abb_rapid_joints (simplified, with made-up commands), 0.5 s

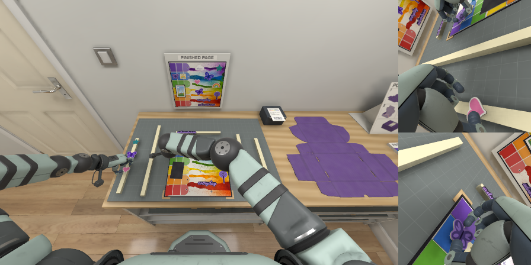R joints 86 -23 62 50 58 23 -14, 544 131 27, 0 -1 -100, 100 0 0, 14, tips 15 22 90, 15 59 91, 5 38 53, -8 36 48. L joints 129 58 -2 104 -8 -12 -92, 443 354 42, 1 -1 -100, -74 68 -1, 20, tips 14 -16 91, 14 -63 91, 5 -36 63, -8 -33 56. Torso joints 774. Base. Head 0 50. Camera 132 3 683, 64 0 -76, 0 -100 0
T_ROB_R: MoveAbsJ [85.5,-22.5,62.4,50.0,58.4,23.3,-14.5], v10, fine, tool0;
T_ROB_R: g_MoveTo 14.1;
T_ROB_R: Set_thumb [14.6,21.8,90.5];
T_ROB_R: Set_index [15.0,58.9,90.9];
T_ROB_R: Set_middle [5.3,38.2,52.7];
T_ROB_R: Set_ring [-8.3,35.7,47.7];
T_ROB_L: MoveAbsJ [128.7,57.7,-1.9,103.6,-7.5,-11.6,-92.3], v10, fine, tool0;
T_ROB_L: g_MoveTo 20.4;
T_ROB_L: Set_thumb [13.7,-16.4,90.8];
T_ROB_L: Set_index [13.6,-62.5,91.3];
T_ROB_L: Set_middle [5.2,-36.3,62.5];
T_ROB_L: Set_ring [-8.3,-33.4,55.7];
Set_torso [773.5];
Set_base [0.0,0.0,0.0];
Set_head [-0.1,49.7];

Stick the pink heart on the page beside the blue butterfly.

T_ROB_R: MoveAbsJ [81.1,-22.8,64.4,45.9,57.4,26.5,-18.3], v40, fine, tool0;
T_ROB_R: g_MoveTo 0.0;
T_ROB_R: Set_thumb [14.7,30.2,87.6];
T_ROB_R: Set_index [15.6,50.7,88.1];
T_ROB_R: Set_ring [-8.3,35.3,48.0];
T_ROB_L: MoveAbsJ [121.8,59.0,1.1,100.5,-11.5,-12.0,-94.2], v60, fine, tool0;
T_ROB_L: g_MoveTo 20.1;
T_ROB_L: Set_thumb [13.7,-16.5,90.8];
T_ROB_L: Set_index [13.2,-62.0,91.9];
T_ROB_L: Set_middle [5.2,-36.4,62.2];
T_ROB_L: Set_ring [-8.3,-33.4,55.3];
Set_torso [774.4];
Set_base [0.2,-0.1,0.0];
